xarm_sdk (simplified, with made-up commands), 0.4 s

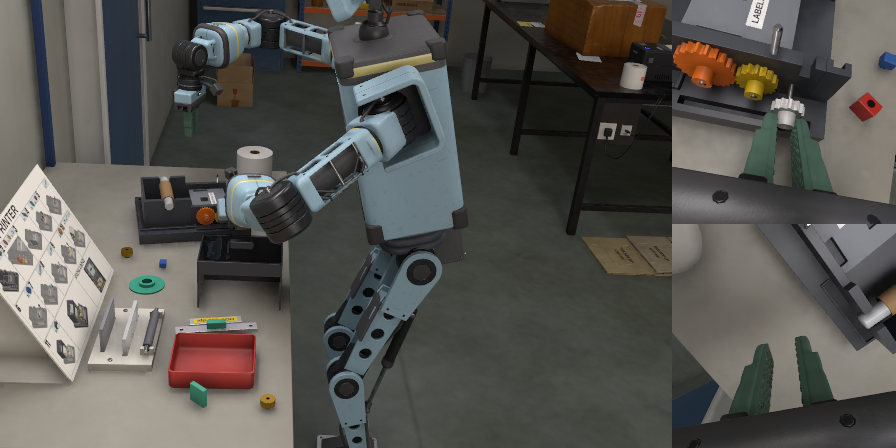R 498 -222 199, 0 0 -100, 27 96 0, 21. L 361 37 53, 14 -69 -71, -98 -20 0, 13. Base. Camera 283 1873 959, -9 -89 -44, -100 6 7
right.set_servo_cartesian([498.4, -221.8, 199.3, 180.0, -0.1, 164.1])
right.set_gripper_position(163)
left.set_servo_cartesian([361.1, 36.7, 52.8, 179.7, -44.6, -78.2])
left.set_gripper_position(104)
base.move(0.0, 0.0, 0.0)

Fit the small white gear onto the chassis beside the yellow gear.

right.set_servo_cartesian([498.8, -222.2, 199.1, 180.0, -0.1, 164.1])
left.set_servo_cartesian([362.5, 31.5, 52.6, 179.7, -44.6, -78.2])
left.set_gripper_position(0)
base.move(0.1, 0.1, 0.0)
